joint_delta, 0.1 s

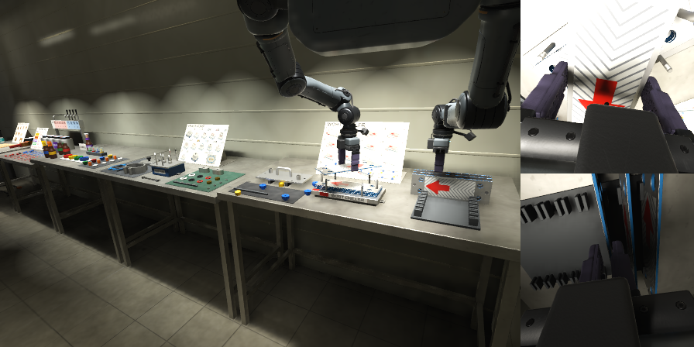R joints 18 3 5 68 -17 -86 -62, 530 -282 132, 0 0 -100, 96 -28 0, 14. L joints 51 5 -68 45 -71 -38 -122, 518 56 142, 0 0 -100, 85 53 0, 89. Torso joints 715. Base. Camera -701 33 505, 90 31 -30, 30 -95 -8

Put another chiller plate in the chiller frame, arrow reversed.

R500500500500501499501500 L524505432504514562297492 B500500500
